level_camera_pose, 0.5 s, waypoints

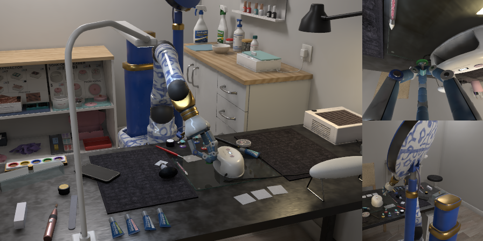R 103 596 1234, 44 81 -39, 88 -30 38, 1, tips 0 -9 146, 7 4 146, -7 4 146. Base. Camera 1418, 0 35 94, 100 0 0
R526649559544581461588470538001t500500500i500500500m500500500 B500500500

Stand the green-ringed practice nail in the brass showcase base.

R480645564540581458592468525000t500501499i498499499m502499499
